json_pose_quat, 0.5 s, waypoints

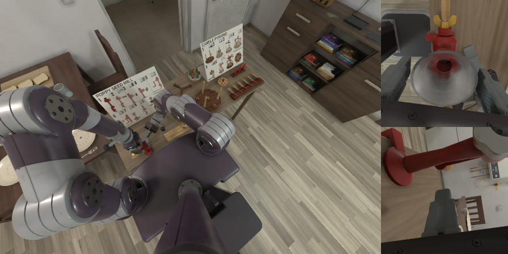R 358 102 74, -40 90 -20, 1 22 98, 0. L 293 121 225, 0 0 -100, 99 -17 0, 94. Base. Camera -11 -31 912, 30 -20 -93, -56 -83 0
{"right": {"position": [0.358, 0.102, 0.074], "rotation": [0.160, 0.125, -0.765, -0.612], "gripper": 0.000}, "left": {"position": [0.293, 0.121, 0.225], "rotation": [0.001, -0.765, -0.644, -0.001], "gripper": 0.094}, "base": [0.000, 0.000, 0.000]}

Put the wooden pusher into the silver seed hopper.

{"right": {"position": [0.357, 0.082, 0.079], "rotation": [0.155, -0.005, -0.792, -0.591], "gripper": 0.040}, "left": {"position": [0.294, 0.124, 0.264], "rotation": [0.004, -0.767, -0.642, -0.003]}}
